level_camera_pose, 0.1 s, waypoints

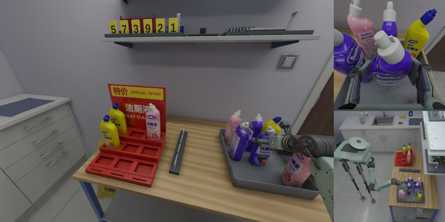R 475 408 477, 11 59 80, 99 0 -14, 83. Base. Camera 557, 0 46 89, 100 0 0
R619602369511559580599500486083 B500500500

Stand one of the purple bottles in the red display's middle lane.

R619602369511560580599500486060
